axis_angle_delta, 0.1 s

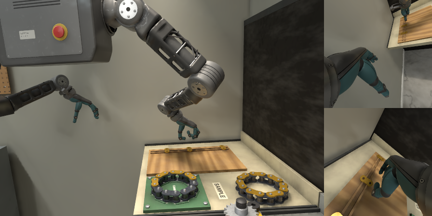R 382 -410 78, 1 -1 -100, 24 -97 1, 19, tips 17 24 106, 17 71 108, 6 44 74, -10 40 66. L 353 121 209, -1 -1 -100, -71 71 0, 96, tips 15 12 123, 21 -106 124, 4 -106 125, -13 -107 122. Base. Camera -713 -439 456, 97 14 -18, 14 -99 -5

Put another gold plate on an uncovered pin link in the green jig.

right position: 1.7 -0.3 -1.1; rotation: -0.09 -0.03 -1.00 5.0; gripper: 1.8; thumb: 0.0 0.0 0.0; index: 0.0 0.0 0.0; middle: 0.0 0.0 0.0; ring: 0.0 0.0 -0.1
left position: 0.0 0.0 0.0; rotation: -0.84 0.53 -0.11 0.1; thumb: 0.0 0.0 0.0; index: 0.0 0.0 0.0; middle: 0.0 0.0 0.0; ring: 0.0 0.0 0.0
base: 0.0 0.0 0.0
